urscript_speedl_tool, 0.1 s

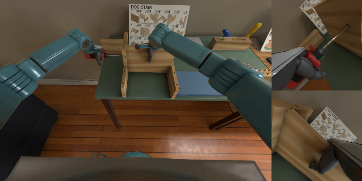R 81 431 524, -1 100 2, 5 -2 100, 11, tips 15 23 124, 21 49 125, 4 50 125. L -214 469 528, 1 100 -8, -7 -8 -99, 0, tips 20 -24 126, 20 -37 102, 5 -34 91. Base. Camera 1366, 0 83 56, 100 0 0

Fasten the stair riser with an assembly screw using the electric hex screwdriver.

speedl(in_tool([0.000, 0.000, 0.000, 0.00, 0.00, 0.00]), a=5) # right
rq_move(255) # right
set_thumb([0.000, 0.000, 0.000]) # right
set_index([0.000, 0.000, 0.000]) # right
set_middle([0.000, 0.000, 0.000]) # right
speedl(in_tool([0.000, 0.000, 0.000, 0.00, 0.00, 0.00]), a=5) # left
rq_move(255) # left
set_thumb([0.000, 0.000, 0.000]) # left
set_index([0.000, 0.000, 0.000]) # left
set_middle([0.000, 0.000, 0.000]) # left
set_base([0.000, 0.000, 0.00])
